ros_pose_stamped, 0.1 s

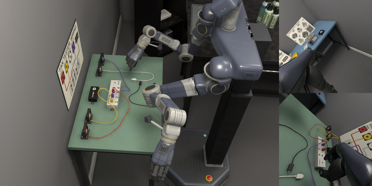R 490 -149 141, 29 1 -96, 40 91 13, 17, tips 15 25 124, 15 70 126, 6 43 74, -10 40 66, -21 39 59. L 326 556 256, 0 -1 -100, -37 -93 1, 96, tips 15 12 123, 21 -106 124, 4 -106 125, -13 -107 122, -28 -104 102. Base. Camera 367 1136 1358, 4 -66 -75, -100 -7 0
right_pose: {position: {x: 0.4903, y: -0.1486, z: 0.1409}, orientation: {x: 0.213, y: 0.966, z: 0.034, w: 0.141}}
right_gripper: {position: 0.0165}
right_thumb: {thumb_x: 0.0152, thumb_y: 0.0248, thumb_z: 0.1244}
right_index: {index_x: 0.0150, index_y: 0.0695, index_z: 0.1256}
right_middle: {middle_x: 0.0063, middle_y: 0.0432, middle_z: 0.0742}
right_ring: {ring_x: -0.0101, ring_y: 0.0403, ring_z: 0.0656}
right_little: {little_x: -0.0213, little_y: 0.0390, little_z: 0.0593}
left_pose: {position: {x: 0.3262, y: 0.5563, z: 0.2562}, orientation: {x: 0.982, y: -0.187, z: -0.001, w: 0.003}}
left_gripper: {position: 0.0960}
left_thumb: {thumb_x: 0.0151, thumb_y: 0.0120, thumb_z: 0.1231}
left_index: {index_x: 0.0211, index_y: -0.1057, index_z: 0.1242}
left_middle: {middle_x: 0.0040, middle_y: -0.1062, middle_z: 0.1253}
left_ring: {ring_x: -0.0125, ring_y: -0.1069, ring_z: 0.1215}
left_little: {little_x: -0.0281, little_y: -0.1044, little_z: 0.1022}
base: {forward: 0.0000, left: 0.0000, turn_left: 0.000}

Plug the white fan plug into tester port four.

right_pose: {position: {x: 0.4784, y: -0.1595, z: 0.1235}, orientation: {x: 0.137, y: 0.978, z: 0.024, w: 0.157}}
right_gripper: {position: 0.0161}
right_thumb: {thumb_x: 0.0151, thumb_y: 0.0249, thumb_z: 0.1244}
right_index: {index_x: 0.0143, index_y: 0.0699, index_z: 0.1251}
right_middle: {middle_x: 0.0062, middle_y: 0.0433, middle_z: 0.0745}
right_ring: {ring_x: -0.0102, ring_y: 0.0403, ring_z: 0.0657}
right_little: {little_x: -0.0210, little_y: 0.0387, little_z: 0.0597}
left_pose: {position: {x: 0.3264, y: 0.5565, z: 0.2560}, orientation: {x: 0.982, y: -0.187, z: -0.001, w: 0.003}}
base: {forward: -0.0001, left: -0.0001, turn_left: 0.000}
